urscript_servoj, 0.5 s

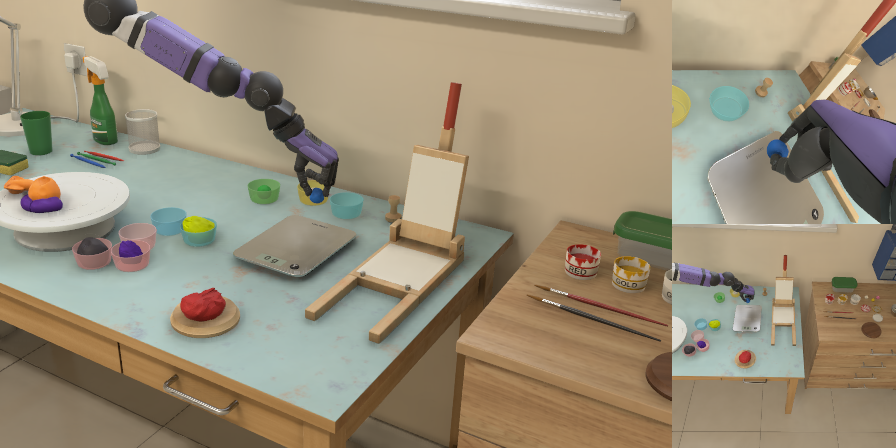R joints -18 -15 86 -8 -38 -4, 304 149 105, -5 -3 -100, 87 49 -6, 4, tips 15 32 122, 16 66 122, 6 34 79, -8 29 71, -17 31 63. Torso joints 534. Base. Camera 1138 -1121 773, -47 76 -44, 85 53 1
servoj([-0.3223, -0.2567, 1.4964, -0.1346, -0.6606, -0.0775])
rq_move(245)
set_thumb([0.015, 0.032, 0.122])
set_index([0.016, 0.066, 0.122])
set_middle([0.006, 0.034, 0.079])
set_ring([-0.008, 0.029, 0.071])
set_little([-0.017, 0.031, 0.063])
set_torso([0.534])
set_base([0.000, 0.000, 0.0000])

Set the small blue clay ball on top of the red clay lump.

servoj([0.1922, -0.3151, 1.5511, -0.3068, -0.6806, -0.1918])
rq_move(255)
set_thumb([0.016, 0.035, 0.121])
set_index([0.016, 0.063, 0.122])
set_ring([-0.008, 0.029, 0.070])
set_little([-0.016, 0.031, 0.064])
